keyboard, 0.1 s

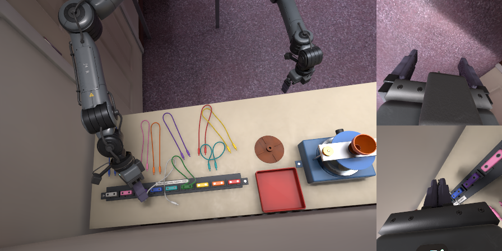R -244 759 55, 27 70 -66, -64 64 42, 6. L 375 1009 566, 0 100 0, -90 0 -44, 94. Base. Camera 1638, -12 93 35, 99 12 0

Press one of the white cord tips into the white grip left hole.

R> a12 r2 w7 i2 e9 l7 x6
